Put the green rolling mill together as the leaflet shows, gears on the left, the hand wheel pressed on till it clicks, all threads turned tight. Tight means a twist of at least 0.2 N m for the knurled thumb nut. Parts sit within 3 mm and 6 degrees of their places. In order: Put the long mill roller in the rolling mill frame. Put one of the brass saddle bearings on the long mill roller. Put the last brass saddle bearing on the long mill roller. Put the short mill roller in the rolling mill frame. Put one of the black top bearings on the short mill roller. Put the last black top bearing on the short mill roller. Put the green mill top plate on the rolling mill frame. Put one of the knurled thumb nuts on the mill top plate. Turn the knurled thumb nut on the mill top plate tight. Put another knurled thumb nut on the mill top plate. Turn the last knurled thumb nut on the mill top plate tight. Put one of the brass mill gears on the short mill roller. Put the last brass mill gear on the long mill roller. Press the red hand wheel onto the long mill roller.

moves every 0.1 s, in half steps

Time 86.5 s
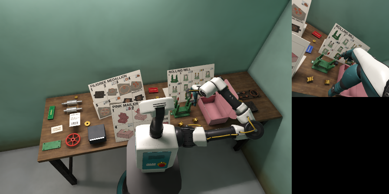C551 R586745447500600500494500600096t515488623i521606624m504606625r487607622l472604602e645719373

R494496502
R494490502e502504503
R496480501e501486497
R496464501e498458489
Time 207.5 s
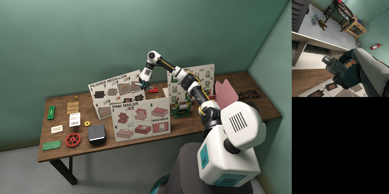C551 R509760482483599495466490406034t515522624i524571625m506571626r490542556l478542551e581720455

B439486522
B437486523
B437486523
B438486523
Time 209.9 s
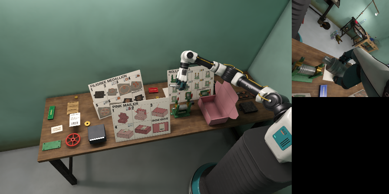C551 R572760484485598491491490401034t515522624i524571625m506571626r490542556l478542551e649720476

hold
hold
R518512488503492501500
R528534481506482501500
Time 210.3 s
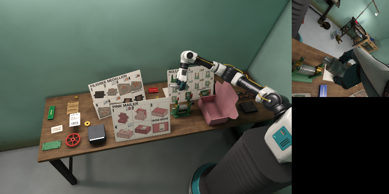C551 R573760483485599491493490401034t514522624i524570625m506571626r490542556l478542551e649720477

R538556474508472502500
R541562472508470502500
R539562471508470502500
R536556475508474502500t503536487i499483495
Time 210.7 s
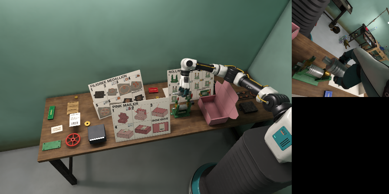C551 R579774479486599494511496401034t514522624i524571625m506571626r490542556l478542551e654721478

R531544479507480503500
R529530483505488504500
R521512488503494505500
hold
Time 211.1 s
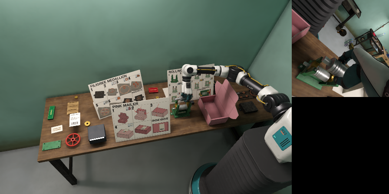C551 R584782476484599496522500402034t515522624i525570625m507572626r490542556l478542551e658719480

hold
R503490498
R503492498
R503508498501502497500
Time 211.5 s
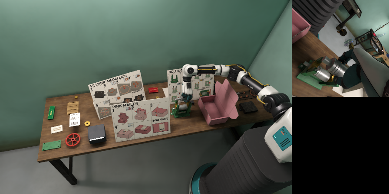C551 R584783476483599496522500402034t515522624i525570625m507572626r490542556l478542551e658719480

R501536497500504493500
R499558496500504490500
R499560496502504489500
R501540494t504536487
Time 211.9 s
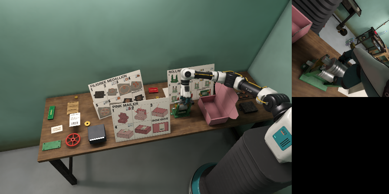C551 R584793476489599497519499402034t515522624i525570625m507572626r490542556l478542551e655732475

R502514496502500496500
hold
hold
R505490497
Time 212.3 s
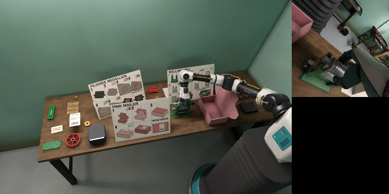C551 R584796476491600497519499402034t515522624i525570625m506571626r490542556l478542551e653735473

hold
R503494498
R503498498501498502500
R505500497
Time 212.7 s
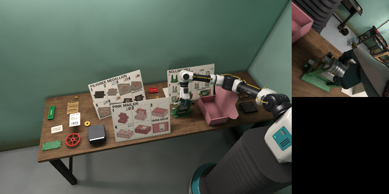C551 R584797476491600497520499402034t515522624i525570625m506571626r490542556l478542551e653735472

R502500496
hold
R499494496
hold
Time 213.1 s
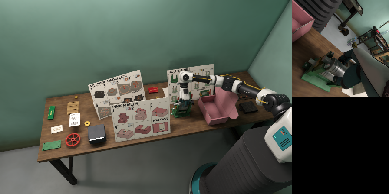C551 R583798476490599498520500402034t515522624i525570625m506571626r490542556l478542551e653736472

R502494496499500503500
R506496498499500506500
R506498498498500508500
R509500499500500510500
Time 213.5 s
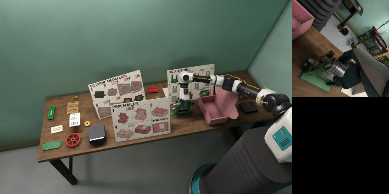C551 R583799476488599497520499402034t515522624i525570625m507571626r490542556l478542551e654736472

R509502499500500510500
R507504500
R503502498498500504500
R502500496
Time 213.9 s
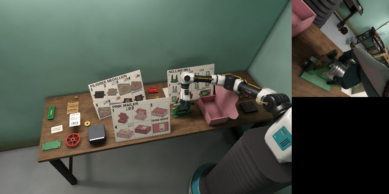C551 R584802476483598496520500402034t515522624i525570625m507571626r490542556l478542551e656735474

R502498496
hold
hold
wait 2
R505490497
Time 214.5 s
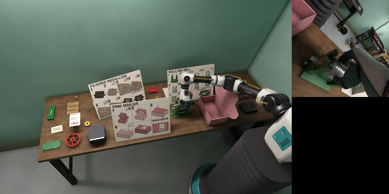C551 R584803476483598496520499402034t515522624i525570625m507571626r490542556l478542551e656736473

hold
hold
R505490497
hold
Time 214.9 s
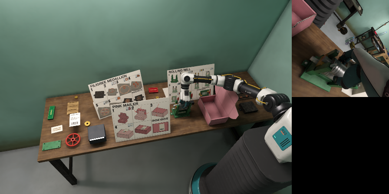C551 R584802476483598496520499402034t515522624i525570625m507571626r490542556l478542551e656736473

hold
R503496498t503528492i498487496m499486495
R503498498t501510498i499496499m500495499
Rt500499500i500501500m500501500
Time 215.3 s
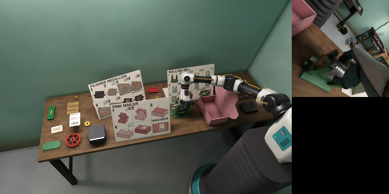C551 R584803476482598496520499402035t515521625i524571625m507572626r490542556l478542551e656736473

Rt500497500i500503500m500503500
Rt500496500i500505500m500505500
Rt500489499i500512500m500512499r500500503l500499501
Rt500492499i500509500m500508499r500499504l501498506
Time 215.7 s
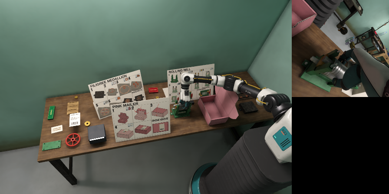C551 R584803476483598496520499402052t515513624i525579625m507580625r490542557l478541552e656736473

R503490498t500495500i499505500m500504500r500498507l500499504
R503462498t500500501r500499504l500499503
R502428499r500501503l500500502
R501396497t500501500r500500502
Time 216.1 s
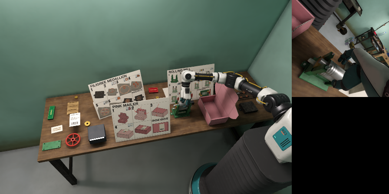C551 R584794476483598496520500402056t515511625i524582625m507582626r490541563l478540557e657731476

R501386502r500500502
R499402527503498498500l500500502
R496426555506494498500r500500502
R499456570507494500500
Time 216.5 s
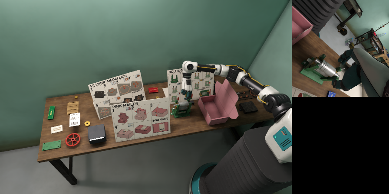C551 R583777483483599498522502403055t515512624i524582625m507582626r490541565l478540559e657720479

R507476568509494503500r500499501l501500501
R509490542
R507494517l501499501
hold
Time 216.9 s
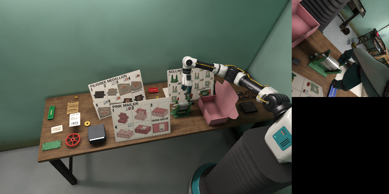C551 R584776491482598501524506403055t515512624i524582625m507582626r490540566l479539560e654721478

hold
hold
hold
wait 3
B502500498
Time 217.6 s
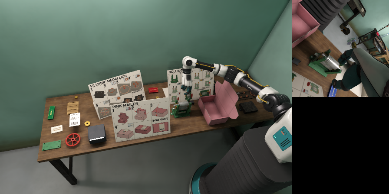C551 R584776491482598501524506403055t515512624i524582625m507582626r490540566l479539560e654721478

B509501493
R502498496 B518503486
B527505479
B535506473
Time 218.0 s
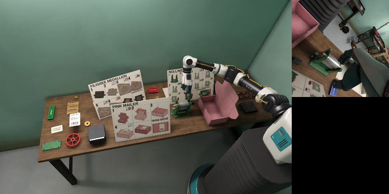C551 R583776493481598502521506402055t515512624i524582625m507582626r490540566l479539560e652721477

R496498493502500499500 B542506468
B546506465
B547507464
B546507464
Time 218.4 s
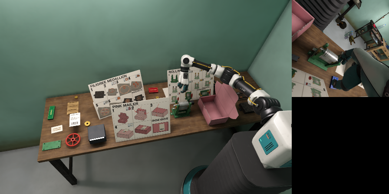C551 R578776497482598504511506401055t515512624i524582625m507582626r490540566l479539560e646721475

B544506466
B540506469
B534505474
B525504480
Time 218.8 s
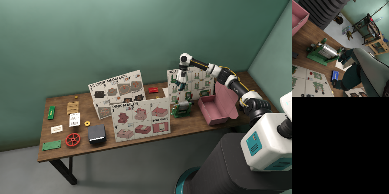C551 R575776501483598506502506400055t515512624i524582625m507582626r490540566l479539560e641721473

B516503488
hold
hold
hold
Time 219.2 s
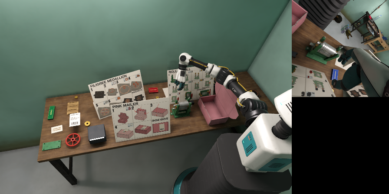C551 R574776502483598506500506400055t515512624i524582625m507582626r490540566l479539560e640721473

hold
hold
hold
hold
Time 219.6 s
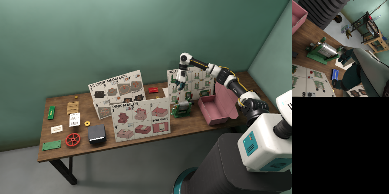C551 R575776502483598506500506400055t515512624i524582625m507582626r490540566l479539560e639721472

hold
hold
R524514500501494497500t500505500i500495500m500494500
R548534506498490494500
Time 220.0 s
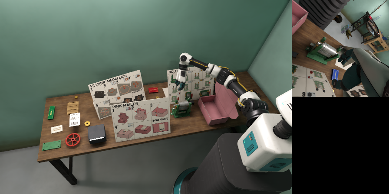C551 R576777502483598506501506400053t515512624i524581625m507581626r490540566l479539560e640721472

R570552511497486492500t500505500i500495500m500494500
R579556514497484492500t500504500i500495500m500495500
R586560512499482491500t500504500i500495500
R588562508499482488500t500504500
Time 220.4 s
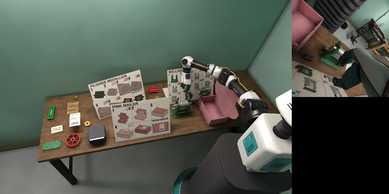C551 R590788506488599503512504401040t515518624i524574625m507573626r490540566l479539560e643722473

R585562498499482488500t500503500m500497499l500500499
R580560487498482489500t500511498i500495499m500494498r500501498l500500498
R570556475498482489500t500501500i501500500m500501500r500501500l500501500
R555552467498484489500i500501500r500500501
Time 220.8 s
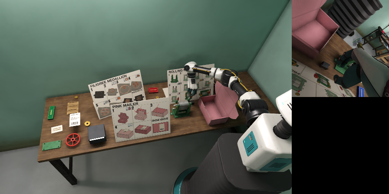C551 R605801505495600501524502403029t515526623i524570625m507569624r490541565l479539559e648724472

R536544461499488491500m500504501l500500501
R520532462500492493500
R510516472
R503502486501498497500
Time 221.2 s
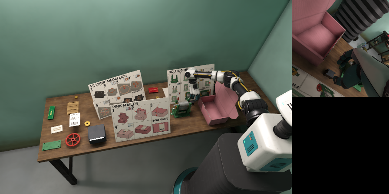C551 R611809499499600500530500405036t515521624i524572625m507573625r490540566l479539560e651725472

hold
hold
R502496496
R501508497
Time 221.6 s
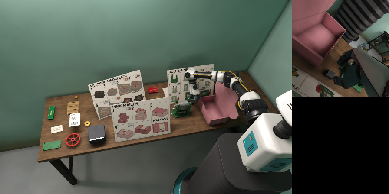C551 R610809499500600500530500405036t515521624i524572625m507573625r490540566l479539560e651726472

R499530498
R498548497
R498556494
R499550496
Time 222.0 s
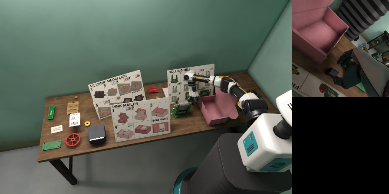C551 R610817499500600499530499405036t515521624i524572625m507573625r490540566l479539560e647737467

R499540496
R499526496
hold
hold
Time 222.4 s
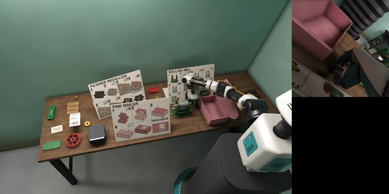C551 R610824499500600499530499405036t515521624i524572625m507573625r490540566l479539560e642743464

hold
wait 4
R501494494
hold
hold
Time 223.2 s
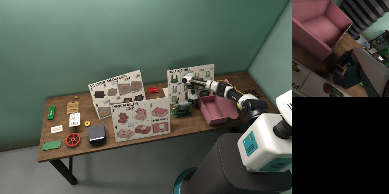C551 R610823499500600500530500405036t515521624i524572625m507573625r490540566l479539560e643743464

hold
Rt500506500i500496500m500495500
hold
Ri500496500m500495500
Rt500504500i500496500m500495500
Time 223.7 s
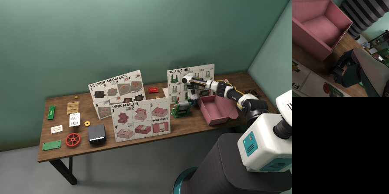C551 R610823499500600500530500405027t515527624i524569625m507568625r490540566l479539560e643743464

Rt500504500i500496500m500495500
Rt500504500i500496500m500495500
Rt500499500i500496500m500495500
Ri500496500m500499500
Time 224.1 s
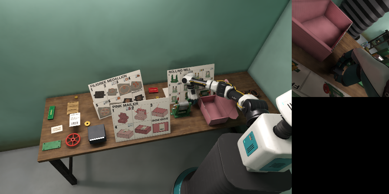C551 R610823499500600500530500405020t515528625i524564625m507563626r490540566l479539560e643743464

Ri500495500
Ri500495500
Rt500507499i500499500m500496499r500500499
Rt501513497i499497499m499493498r500500497l501500498
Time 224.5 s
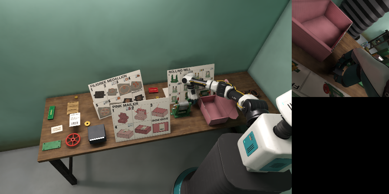C551 R610823499500600500530500405019t515527625i524561626m507562626r490540566l479539560e643743464

Rt501517495i499495497m499492497
Rr500500497l501500497
R501476497i499493498m500492497r500500497l501500497
R501444497t501515496i499492498r500500497
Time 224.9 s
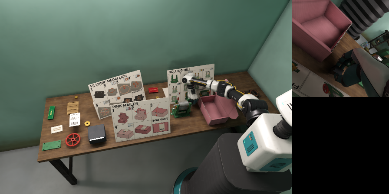C551 R610823499500600500530500405017t516530624i524562625m506562626r490540563l479539557e644742464

R499414506501504502500r500500497l500500498
R495400518501510502500r500500497l500500498
R481404530499520503500
R463420535498530504500r500501497l500501498
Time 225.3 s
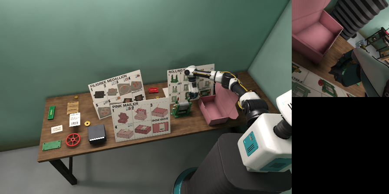C551 R608805503499600500522501402017t516529624i524561625m507561626r490540559l479539554e648728471

R441434523498538504500
R420442503498538501500
R406442486498538501500r499501499l500501499
R401446471497536499500
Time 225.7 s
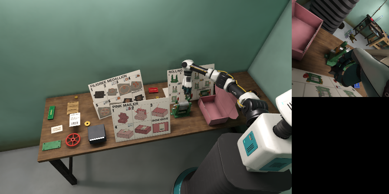C551 R592794505498600499496499400017t516529624i524561625m507561626r490541557l478541552e640729470

R401448461496534498500
R401452454495534496500r500501499l500501499
R403454450494534494500
R403454450492534496500
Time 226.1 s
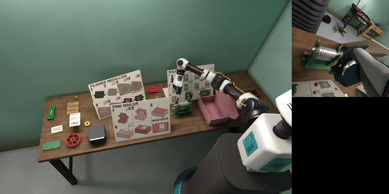C551 R572786496501600495474496404017t516529624i524561625m507561626r490542556l478542551e633731468

R403452450492532496500
R404450451492532496500
R405450453492532496500
R408450453495532496500
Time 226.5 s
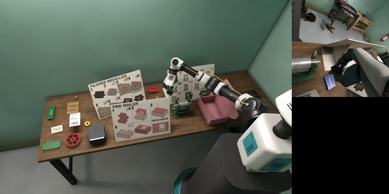C551 R554777487503599490454492412017t516529624i524561625m507561626r490542556l478542551e622733464

R415454456495530496500
R427462460495526496500
R449472471496518498500
R477484484
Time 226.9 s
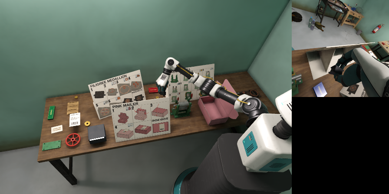C551 R541771481503599486441491420017t516529624i524561625m507561626r490542556l478542551e613734460

R497492495
hold
hold
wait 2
R504496495
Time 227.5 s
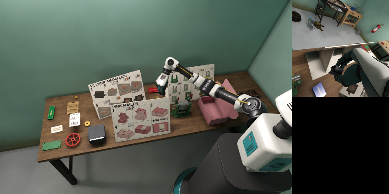C551 R540771481503599486441491420017t516529624i524561625m507561626r490542556l478542551e612734459

hold
R505496497
hold
hold
hold
